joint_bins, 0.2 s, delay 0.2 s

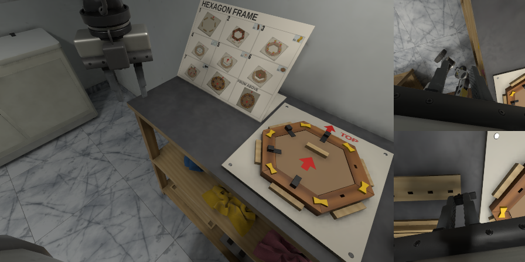R joints 87 93 -96 129 -96 83 55, 296 -369 78, 0 0 -100, 33 95 0, 15. L joints 111 57 -97 114 -75 95 -93, 390 230 212, 0 0 -100, 50 -87 0, 38. Torso joints 413. Base. Camera 116 19 444, 65 16 -75, 25 -97 0

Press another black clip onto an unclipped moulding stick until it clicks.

126 107 130 125 127 130 176 0 128 128 128 128 128 128 128 88 128 128 128 128
